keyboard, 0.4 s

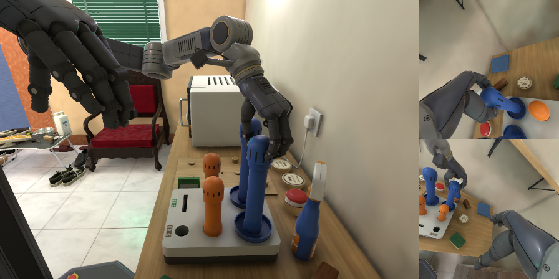R -148 76 249, 0 100 0, 97 0 -25, 96, tips 15 -12 123, 21 106 124, 4 106 125, -13 107 122, -28 104 102. L 102 209 402, 1 100 -1, -59 2 81, 44, tips 15 -16 124, 24 -75 125, 6 -76 125, -10 -42 56, -22 -42 51. Base. Camera 488, 0 43 90, 100 0 0

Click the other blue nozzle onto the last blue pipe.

R> d1 L> d1 r17 z5 thumb -4 42 13 index 2 -23 5 middle 1 -23 6 ring 0 0 -1
